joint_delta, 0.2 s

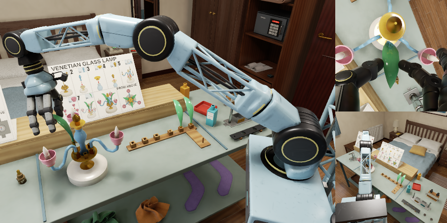R joints 2 55 8 46 -3 92 -101, 889 28 1140, -23 5 -97, -24 97 11, 28, tips 0 -27 175, 30 95 176, 0 24 177, -30 94 176. Torso joints 567. Base. Camera 283 652 1651, 22 -81 -54, -96 -27 1

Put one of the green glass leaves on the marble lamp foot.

R493501482502513497494485t500510497i500500500m500485495r500500500 B500500500
